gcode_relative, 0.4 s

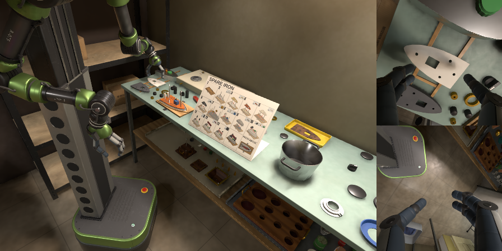R 161 -216 122, 31 1 -95, 95 4 31, 49, tips 0 -34 146, 12 32 147, -12 32 147. L 126 701 65, 0 0 -100, 98 -20 0, 95, tips 0 57 145, 12 -55 147, -12 -56 146. Base. Camera 518 -875 775, -6 81 -59, 99 11 4

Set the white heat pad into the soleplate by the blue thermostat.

T1 G91 G1 X0.2 Y0.4 Z0.1 A0.0 B0.0 C0.0 S49.5
T2 G91 G1 X-0.2 Y-0.1 Z-5.2 A0.2 B0.0 C-27.2 S95.5
